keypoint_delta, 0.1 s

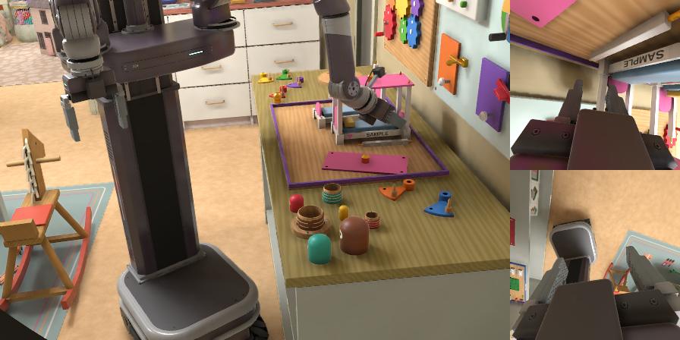R -361 413 1064, 0 100 0, -84 0 -54, 94. L 354 582 1408, 70 61 38, -47 -2 88, 38. Base. Camera 667, -3 45 89, 100 7 0

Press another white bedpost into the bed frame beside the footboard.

R500500500 L511515510499496507506494501 B500500500
